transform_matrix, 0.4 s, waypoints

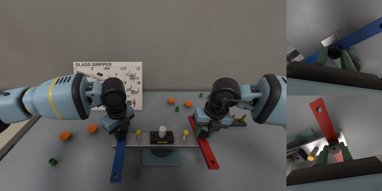R 468 -242 124, 0 0 -100, -14 -99 0, 36. L 468 88 123, 0 0 -100, 73 -68 0, 36. Base. Camera 187 0 535, 79 0 -61, 0 -100 0
right matrix: 0.990 -0.140 0.002 0.468 -0.140 -0.990 -0.001 -0.242 0.002 0.001 -1.000 0.124; gripper: 0.036
left matrix: 0.678 0.735 -0.001 0.468 0.735 -0.678 0.000 0.088 -0.001 -0.001 -1.000 0.123; gripper: 0.036
base: 0.000 0.000 0.000

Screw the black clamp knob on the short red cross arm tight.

right matrix: 0.513 -0.859 -0.003 0.467 -0.859 -0.513 -0.001 -0.242 -0.001 0.003 -1.000 0.123; gripper: 0.026
left matrix: 0.999 -0.033 -0.001 0.468 -0.033 -0.999 0.000 0.088 -0.001 0.000 -1.000 0.123; gripper: 0.000
